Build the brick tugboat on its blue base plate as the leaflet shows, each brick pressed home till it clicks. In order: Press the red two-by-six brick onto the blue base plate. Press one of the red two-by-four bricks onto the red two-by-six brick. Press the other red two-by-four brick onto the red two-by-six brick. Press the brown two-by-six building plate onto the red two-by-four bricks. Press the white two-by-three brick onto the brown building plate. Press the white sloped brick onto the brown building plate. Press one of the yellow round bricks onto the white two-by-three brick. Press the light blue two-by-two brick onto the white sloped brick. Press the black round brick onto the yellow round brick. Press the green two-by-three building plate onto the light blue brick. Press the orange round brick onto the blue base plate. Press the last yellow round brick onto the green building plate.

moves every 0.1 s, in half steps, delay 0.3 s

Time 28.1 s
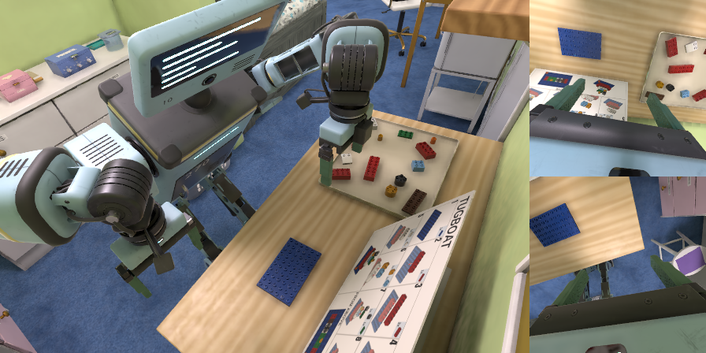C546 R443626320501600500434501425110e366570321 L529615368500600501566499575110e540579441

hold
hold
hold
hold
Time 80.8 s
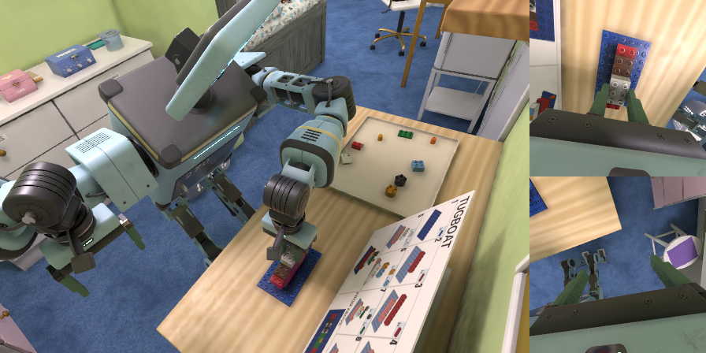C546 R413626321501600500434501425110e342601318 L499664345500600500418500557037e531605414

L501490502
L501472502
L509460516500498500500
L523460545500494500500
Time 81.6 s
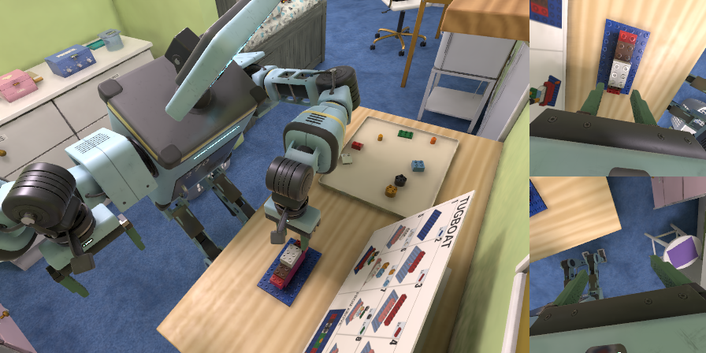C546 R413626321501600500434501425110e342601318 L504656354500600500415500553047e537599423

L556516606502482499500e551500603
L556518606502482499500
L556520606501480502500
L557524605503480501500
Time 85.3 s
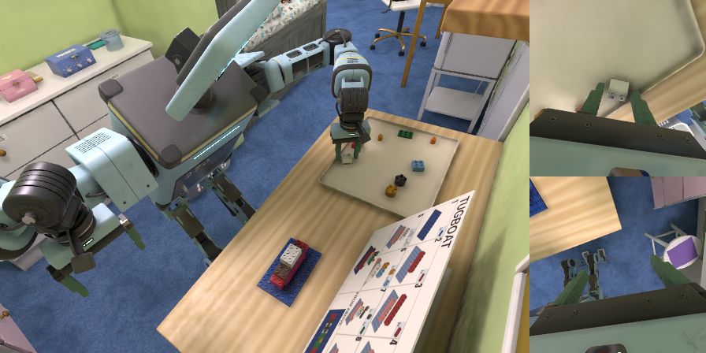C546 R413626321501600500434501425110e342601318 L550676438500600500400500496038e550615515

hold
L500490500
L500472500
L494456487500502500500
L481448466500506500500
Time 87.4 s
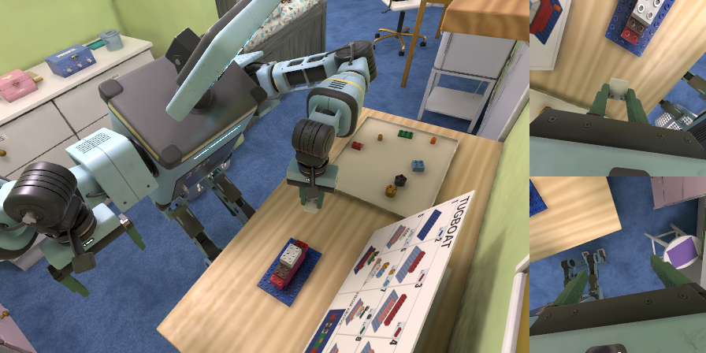C546 R413626321501600500434500425110e342601318 L511654369500600501407499537030e545597434

L452500410497516499500
L461504424497516499500
L473510444498514501500
L484514465498510501500
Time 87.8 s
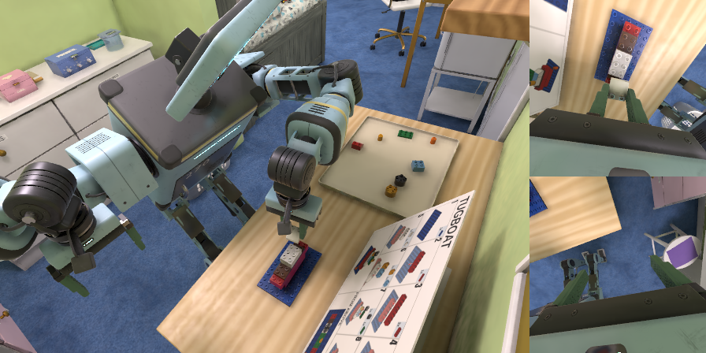C546 R413626321501600500434500425110e342601318 L499653348500600501413499549030e530599415

L494514483497506499500
L500512494
L502508499500500500500
hold
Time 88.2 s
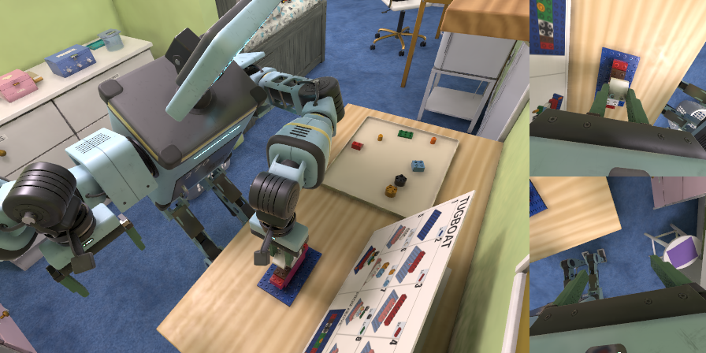C546 R413626321501600500434500425110e342601318 L493655337500600501418499557030e522602408

L500500500
hold
hold
hold
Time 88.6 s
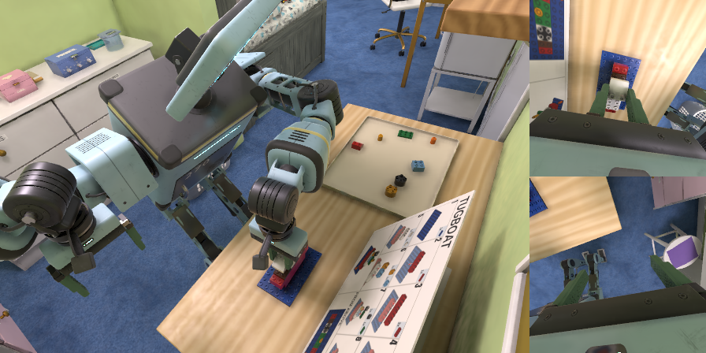C546 R413626321501600500434501425110e342601318 L493657337500600501418500557030e522603408

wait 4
L500506500
L499512498
L499516498
L500518500e500500500
L501520502
L503520501
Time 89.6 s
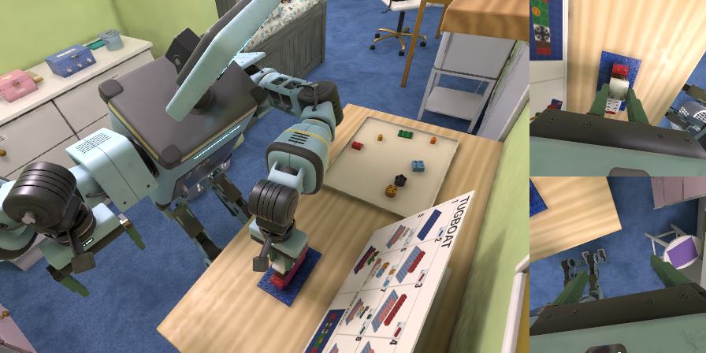C546 R413626321501600500434501425110e342601318 L493659336500600501418500557030e522604408

L500516500
L500510500
L500514500
L500520500
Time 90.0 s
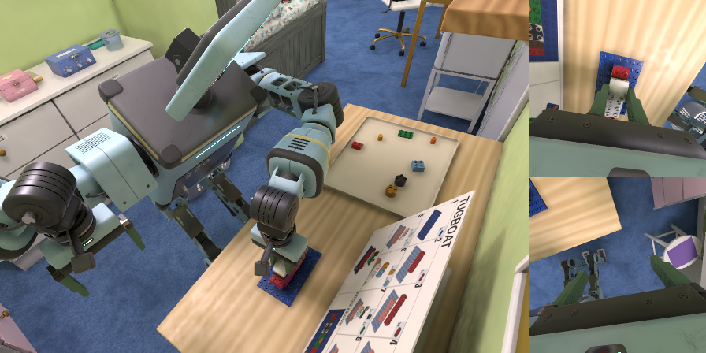C546 R414626321501600500434501425110e342601318 L493663337500600500418500557030e522605408

L500520500
L500514500502500499500
L500508500
L500502500
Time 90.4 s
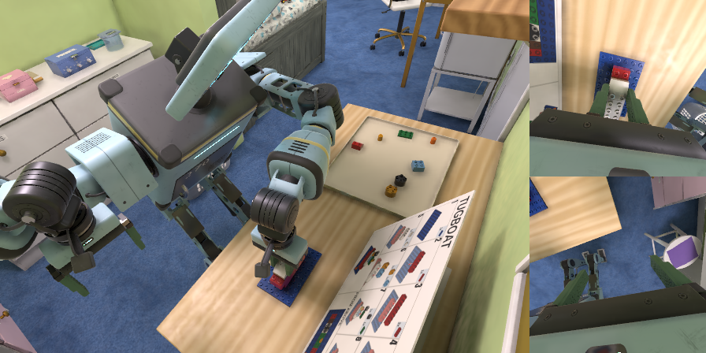C546 R413626321501600500434501425110e342601318 L493664337500600500418500557030e522605408

L500500500
hold
hold
L501500502500500500517
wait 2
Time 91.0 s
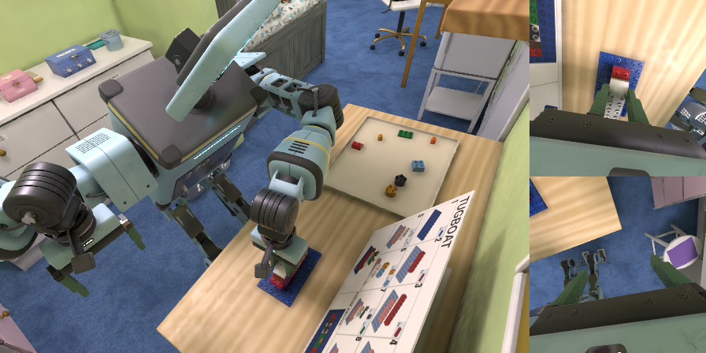C546 R413626321501600500434501425110e342601318 L493664336500600501418500557030e522605407

hold
L500490500
L500470500
L514460512
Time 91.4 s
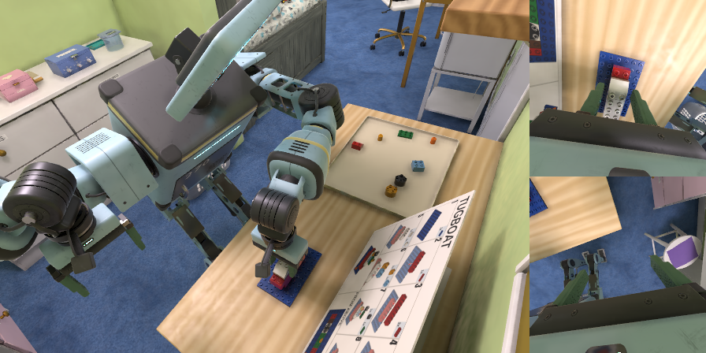C546 R413626321501600500434501425110e342601318 L494664337500600501418500557047e523605408

L540460531
L564472549
L581488562
L587502568
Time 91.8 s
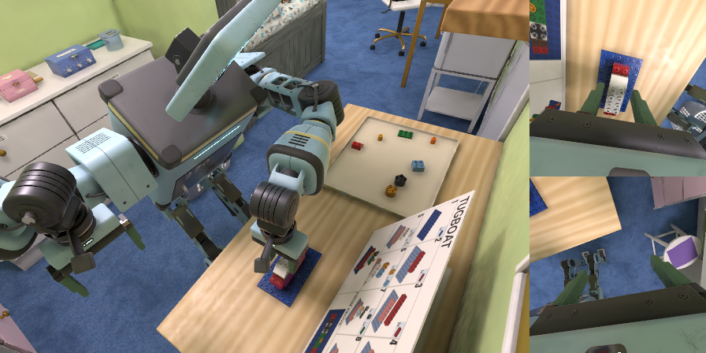C546 R413626321501600500434501425110e342601318 L496658339501600501418500557047e526601411

L590508570
L590514570
L590518570e551504580
L588520570
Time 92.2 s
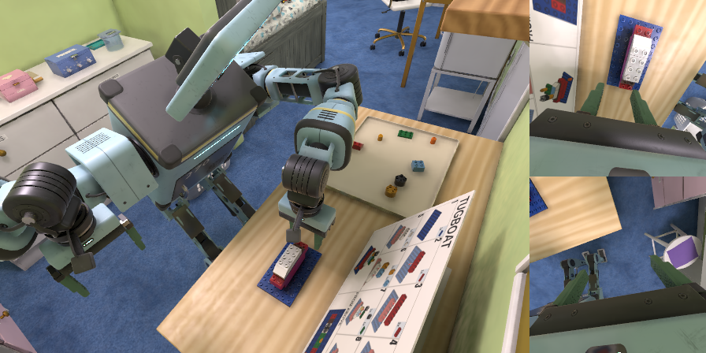C546 R414626321501600500434501425110e342601318 L514656352500600500418500557047e541601427

L587518568
L587520568
L589524568500502500500
L587524566
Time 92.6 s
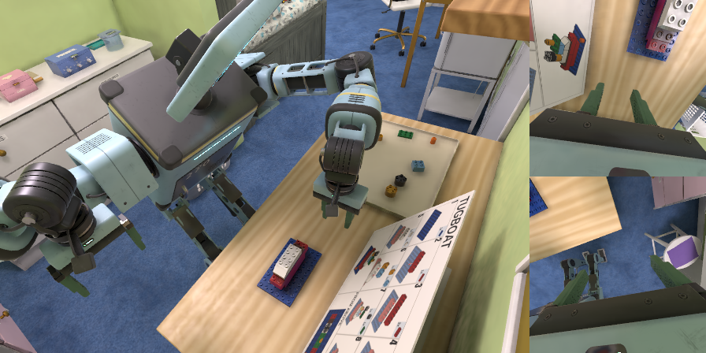C546 R413626321501600500434501425110e342601318 L533660368500600500418500557047e552603445

L587522566500500500500e517510572
L585522567
L582520564
L572520554
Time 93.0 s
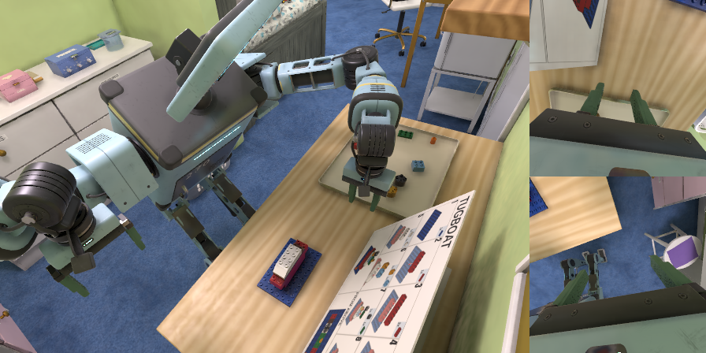C546 R414626321501600500434501425110e342601318 L553665383500600500418500558047e558607461

L556514543
L540510531
L525506519
L514504510
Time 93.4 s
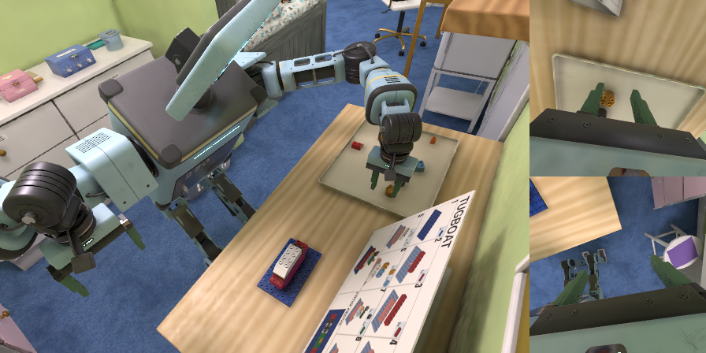C546 R414626321501600500434501425110e342601318 L570669396499600500418499557047e559610473

L506502504
hold
hold
hold
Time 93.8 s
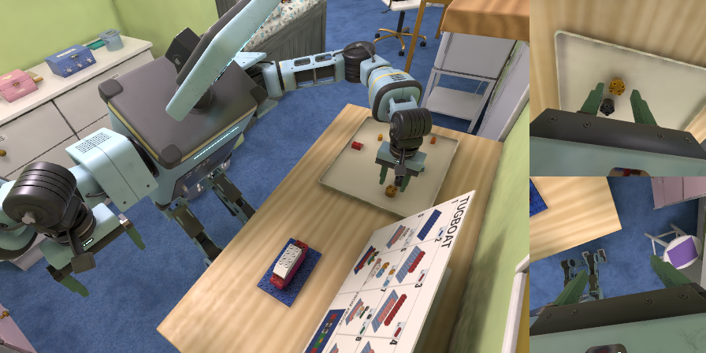C546 R413626321501600500434501425110e342601318 L575670400500600501418499557047e559611475

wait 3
L499510498
L499522498
L500526500
L502522499
L500518500
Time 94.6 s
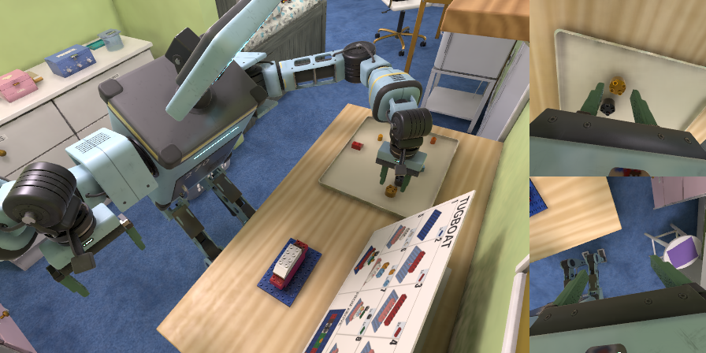C546 R413626321501600500434501425110e342601318 L575672400500600501418499557047e560612474

L500512500
L500506500
hold
hold
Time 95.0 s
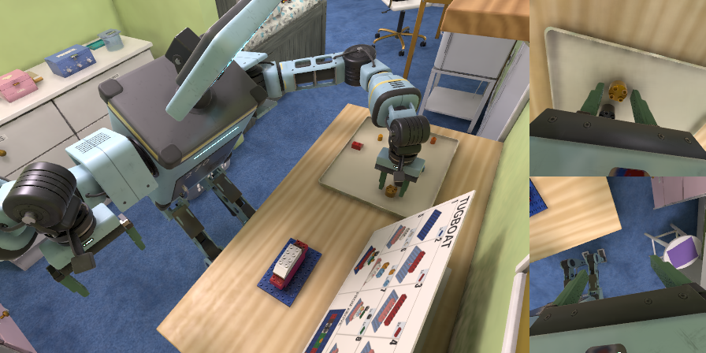C546 R413626321501600500434501425110e342601318 L575676400500600501418499557047e560614474

hold
L500500500498500501460
L500500500498500501460
L500500500500500500462
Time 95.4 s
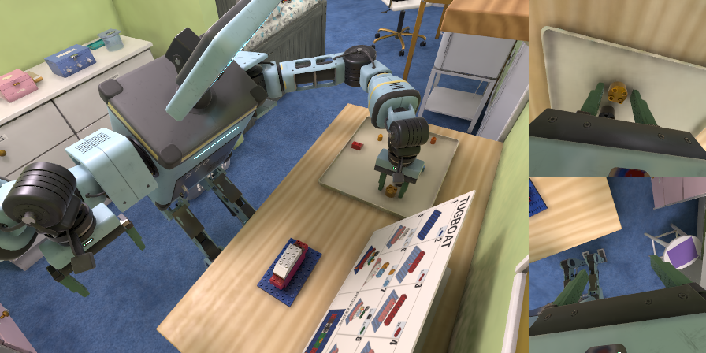C546 R413626321501600500434501425110e342601318 L575677400500600501418499557047e560614474

hold
L500488500
L500470500
L489454491e498472494
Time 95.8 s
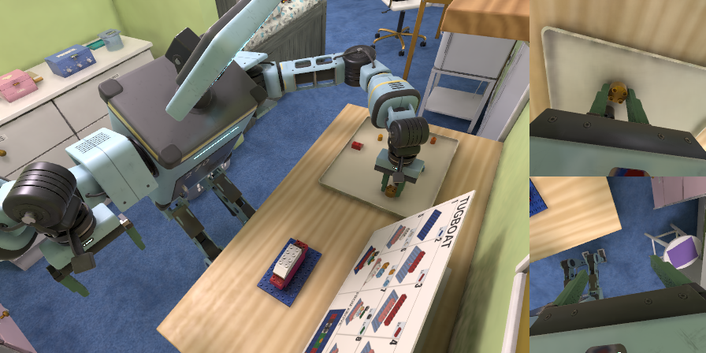C546 R413626321501600500434501425110e342601318 L575677400500600500418500557030e560614475

L470446478
L445448461500498500500
L423460445500496500500
L412472436502494499500
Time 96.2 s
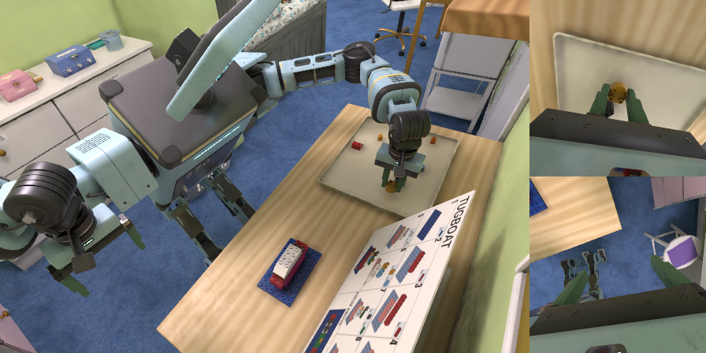C546 R414626321501600500434501425110e342601318 L572668397500600500418500557030e559609473

L409474435500494500500
L407476435501494502500e482474432
L407478435501494502500
L409480435500494500500
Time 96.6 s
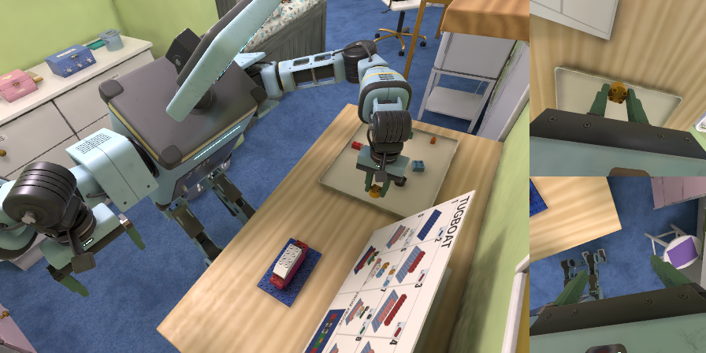C546 R413626321501600500434501425110e342601318 L553660384500600500416500554030e557605461

L409484435
L407486435498496501500
L407490434498494501500
L409492433500494500500
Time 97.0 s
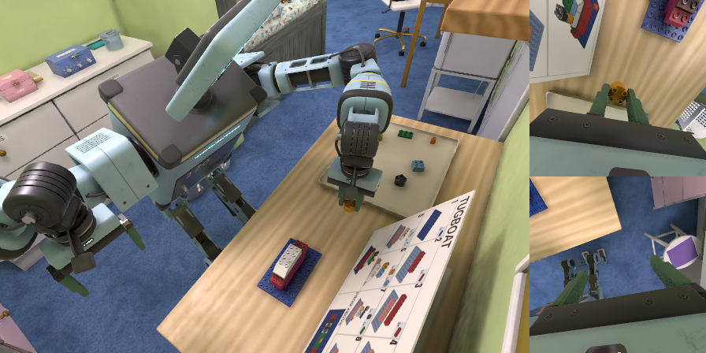C546 R413626321501600500434500425110e342601318 L533656370500600500414500551030e551601444

L409496433500494500500e444492419
L416502441500494500500e447494433
L429506451498496501500e452498444
L450508464498496501500
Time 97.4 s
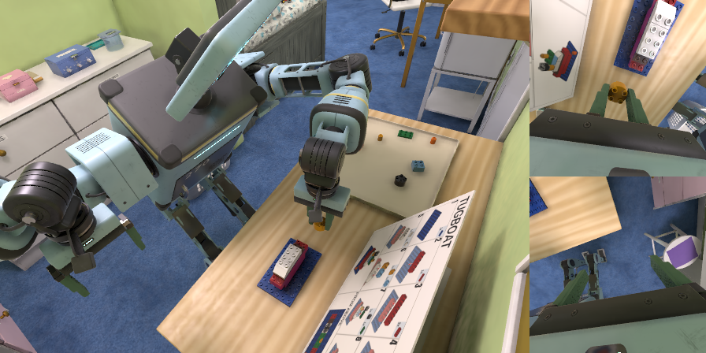C546 R413626321501600500434500425110e342601318 L513654355500600500411500547030e540599427

L469512476
L484514489500498500500
L494512496
L500508500
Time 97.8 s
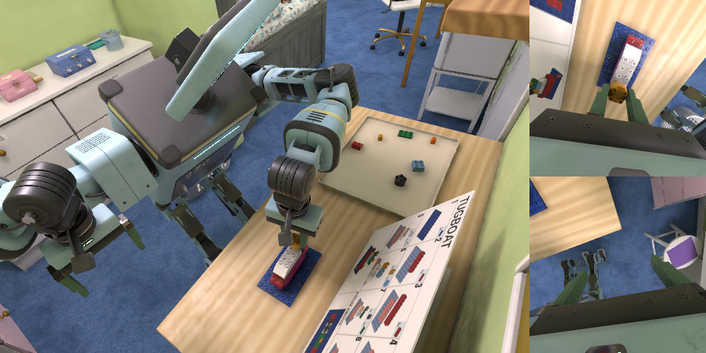C546 R413626321501600500434501425110e342601318 L501656347500600500410500544030e532599417

hold
hold
hold
hold
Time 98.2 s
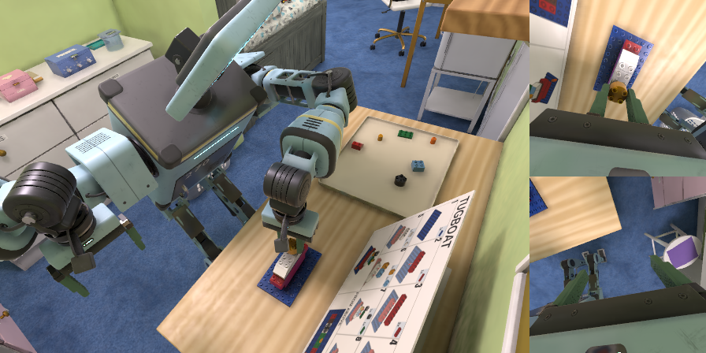C546 R413626321501600500434501425110e342601318 L500658346500600500410500543030e532600416

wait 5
L499504498
L499510498498500501500
L499512498
L500510500
L500514500
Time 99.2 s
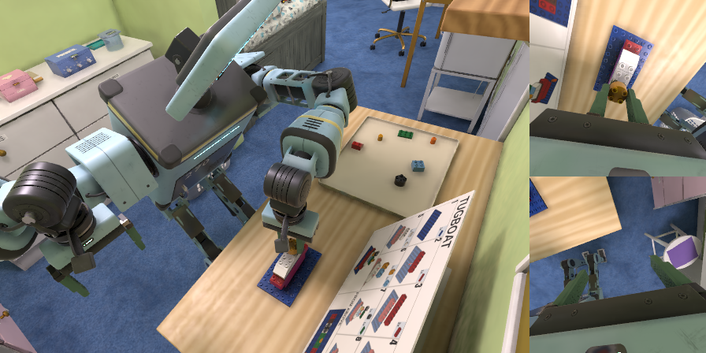C546 R413626321501600500434501425110e342601318 L500659346500600500410500543030e532601416

L500520500
L500522500
L500516500
L500508500
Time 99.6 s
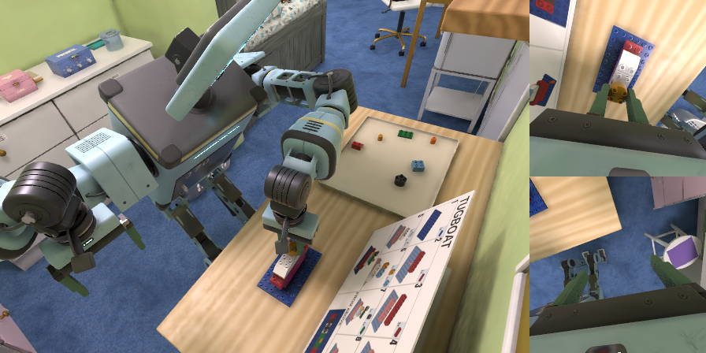C546 R413626321501600500434501425110e342601318 L500661346500600499410501543030e532602416

L500502500
L500500500
hold
hold
L500500500502500499517
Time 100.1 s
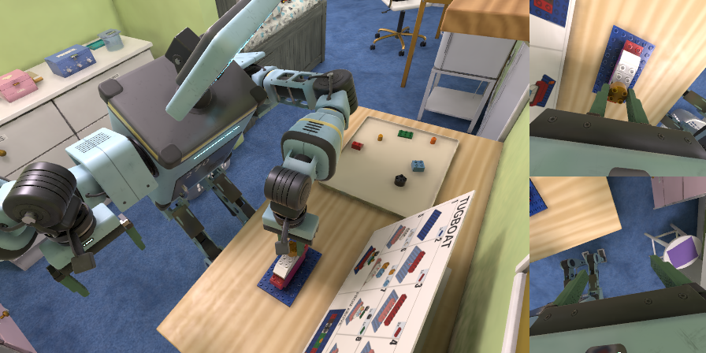C546 R413626321501600500434501425110e342601318 L500661346500600499410501543030e532602416

hold
hold
hold
L500490500
L500472500
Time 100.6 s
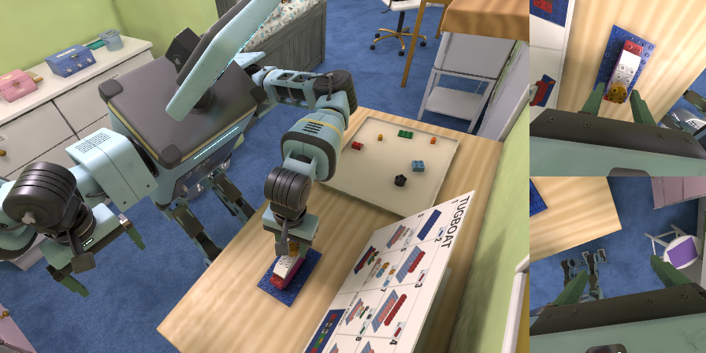C546 R413626321501600500434501425110e342601318 L500661346500600500410500543047e532602416

L512458511
L535452529500498500500
L559464546501496502500
L581484560501494502500
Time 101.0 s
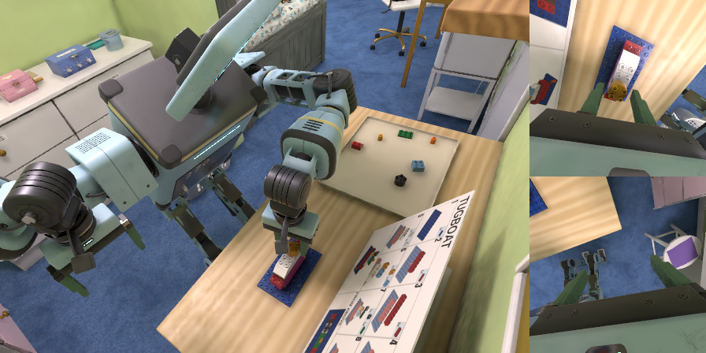C546 R413626321501600500434501425110e342601318 L500657346500600500410500543047e532599417

L589500568500492500500e557498578
L592508571500492500500e552498582
L590512570500494500500
L590516570500494500500
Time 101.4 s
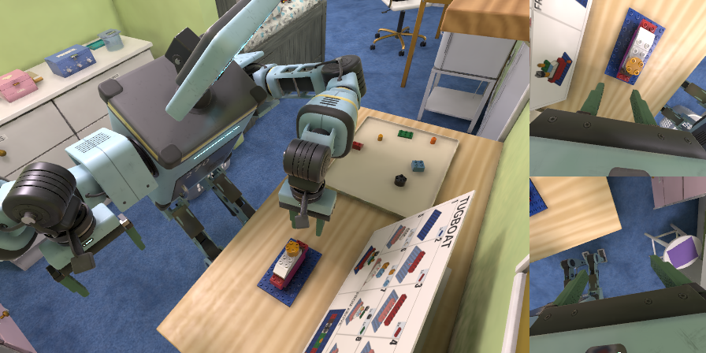C546 R413626321501600500434501425110e342601318 L515651357500600500408500540047e543597432

L592520569502494499500
L592522569502492499500
L590522570500492500500
L590522570500494500500e518514576
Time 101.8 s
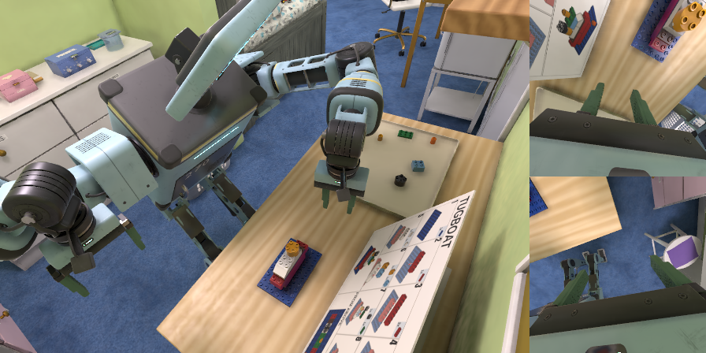C546 R413626321501600500434501425110e342601318 L535653372500600499406500535047e553600450

L590522570502494499500
L589522568502494499500
L589524568500492500500
L592522569499492498500
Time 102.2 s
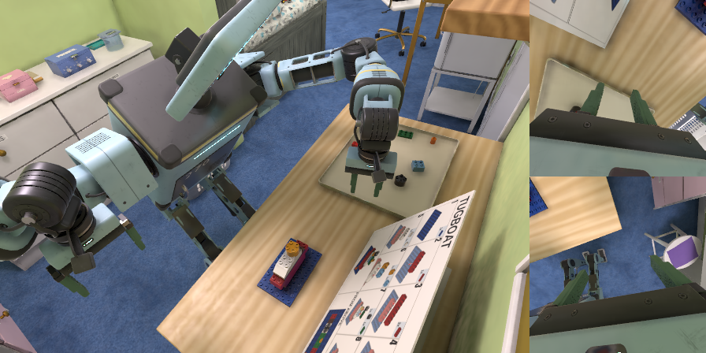C546 R414626321501600500434501425110e342601318 L555658388500600499405500530047e558604467

L590522570500494500500e500512552
L590522570500494500500
L589520566499492498500
L583520561501492497500
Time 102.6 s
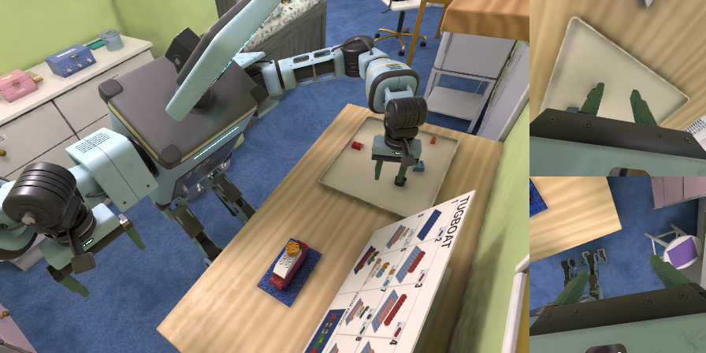C546 R414626321501600500434501425110e342601318 L575663403500600500403500525047e559608480

L572518552502494499500
L556514543500494500500
L540510533499494498500
L526506521
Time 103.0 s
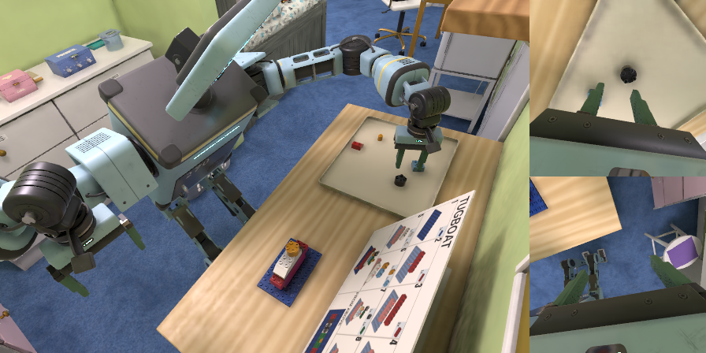C546 R414626321501600500434501425110e342601318 L594668417500600500402500520047e559612486

L514504510500498500500
hold
hold
hold
